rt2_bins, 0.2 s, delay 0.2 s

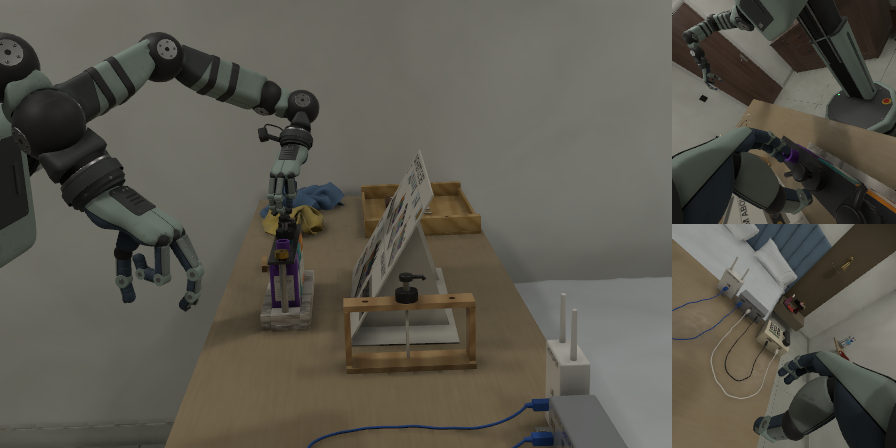R 472 -361 307, -1 0 -100, 98 -19 -1, 55, tips 12 6 104, 20 73 105, 5 73 106, -8 34 56. L 464 436 203, -1 0 -100, 17 99 0, 47, tips 12 -10 105, 20 -69 105, 5 -69 105, -8 -34 55. Base. Camera 760 -1199 603, -12 96 -26, 99 11 -5

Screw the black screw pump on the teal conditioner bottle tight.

0 128 128 128 128 128 128 81 128 128 128 128 128 128 128 128 128 128 128 128 128 128 128 129 128 209 108 128 128 128 128 128 128 128 128 128 128 128 128 128 128 128
